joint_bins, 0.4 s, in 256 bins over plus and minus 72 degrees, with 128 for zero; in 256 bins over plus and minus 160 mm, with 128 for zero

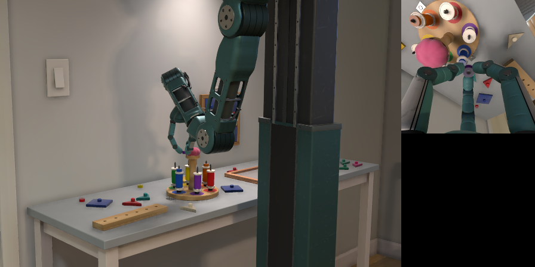R joints 86 13 119 -38 -108 -135, 41 -365 167, -1 -2 -100, 88 48 -1, 15, tips 0 -15 152, 15 8 152, -13 8 152. Torso joints 696. Base. Camera 916 1154 481, -52 -84 -15, -85 52 1

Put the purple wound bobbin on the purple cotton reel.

136 122 129 128 131 134 0 128 128 128 128 128 128 128 128 128 128 128 128 128
